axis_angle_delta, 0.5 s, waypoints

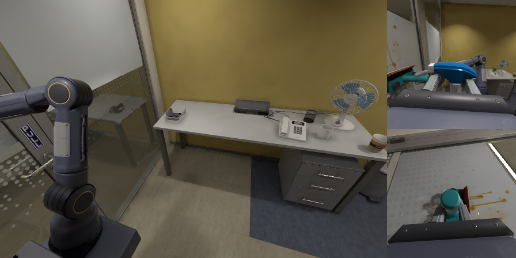R 485 -58 1414, 66 75 8, -1 -9 100, 30. L 322 83 1512, 0 -100 -1, -100 0 -6, 54. Base. Camera -454 -57 1607, 30 -76 -58, -94 -33 -6

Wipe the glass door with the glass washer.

right position: 0.3 -0.1 11.3; rotation: 0.36 -0.78 -0.51 1.0; gripper: 0.0
left position: 0.0 0.1 0.0; rotation: -0.36 0.93 -0.04 0.1; gripper: 5.3
